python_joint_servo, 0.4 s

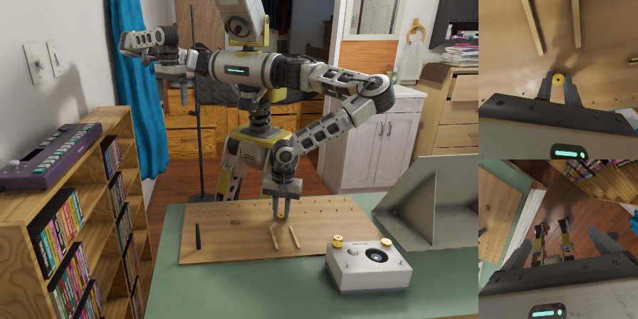R joints 110 41 -85 123 -68 96 -96, 321 -118 327, 0 0 -100, 0 -100 0, 110. L joints 85 76 -123 120 -113 59 71, 302 334 28, 0 1 -100, 34 -94 -1, 22. Torso joints 420. Base. Camera 1013 748 569, -71 -58 -40, -63 78 0
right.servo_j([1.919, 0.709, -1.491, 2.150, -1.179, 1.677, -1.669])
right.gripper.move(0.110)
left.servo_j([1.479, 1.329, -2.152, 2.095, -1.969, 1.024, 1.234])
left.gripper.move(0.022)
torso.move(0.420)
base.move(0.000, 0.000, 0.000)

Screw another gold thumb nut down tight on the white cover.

right.servo_j([1.919, 0.708, -1.491, 2.148, -1.180, 1.677, -1.669])
left.servo_j([1.572, 1.449, -2.044, 2.044, -1.804, 1.156, 1.338])
left.gripper.move(0.015)
